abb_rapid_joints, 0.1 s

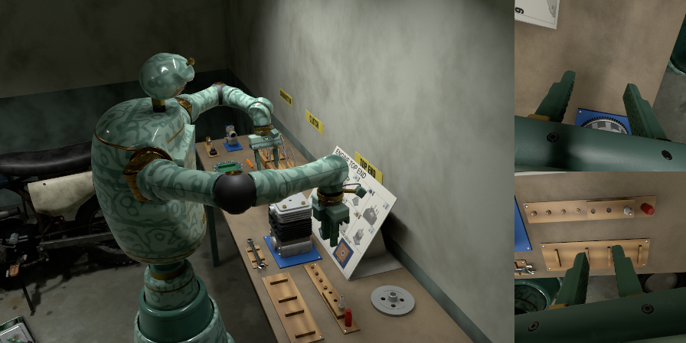R joints 110 43 -110 88 -108 95 -13, 531 -265 227, 0 1 -100, 44 -90 -1, 28. L joints 84 71 -81 131 -121 95 136, 370 251 207, 7 -20 -98, -97 -26 -1, 56. Torso joints 352. Base. Camera 380 -1330 976, -3 89 -45, 100 0 -6
T_ROB_R: MoveAbsJ [110.1,43.2,-110.3,88.0,-107.9,95.4,-12.6], vmax, fine, tool0;
T_ROB_R: g_MoveTo 27.6;
T_ROB_L: MoveAbsJ [84.0,70.8,-80.8,131.2,-120.7,94.7,136.4], vmax, fine, tool0;
T_ROB_L: g_MoveTo 55.7;
Set_torso [352.0];
Set_base [0.0,0.0,0.0];

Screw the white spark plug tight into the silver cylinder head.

T_ROB_R: MoveAbsJ [107.7,43.8,-112.7,80.0,-106.1,92.1,-40.0], vmax, fine, tool0;
T_ROB_L: MoveAbsJ [84.0,70.7,-80.8,131.1,-120.7,94.7,136.3], vmax, fine, tool0;
